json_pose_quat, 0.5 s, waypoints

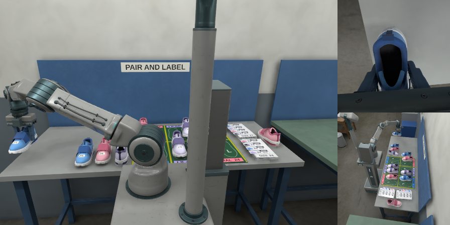R 650 -335 114, 1 0 -100, -100 2 -1, 51. Base. Camera 48 647 585, -9 -94 -34, -100 9 1
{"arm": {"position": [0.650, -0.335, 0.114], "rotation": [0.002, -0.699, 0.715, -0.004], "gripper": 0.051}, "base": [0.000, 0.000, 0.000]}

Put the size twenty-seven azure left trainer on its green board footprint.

{"arm": {"position": [0.649, -0.336, 0.143], "rotation": [0.002, -0.699, 0.716, -0.003], "gripper": 0.038}, "base": [0.000, 0.000, 0.001]}
